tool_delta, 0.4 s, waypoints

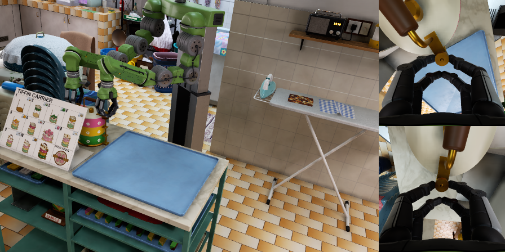R -515 754 1595, 0 100 0, -21 0 -98, 21, tips 18 -18 146, 18 18 146, -18 5 143, -18 -6 143. L -328 755 1511, 0 100 1, 80 0 60, 21, tips 19 18 146, 18 -19 146, -18 -5 143, -18 6 143. Base. Camera 1761, 5 46 89, 99 -11 0

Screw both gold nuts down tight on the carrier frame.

R502491500500500558487t500501500i500498499m500499500r500501500 L502491500500500558487t500499499i500502500m500501499r500499499 B500500500
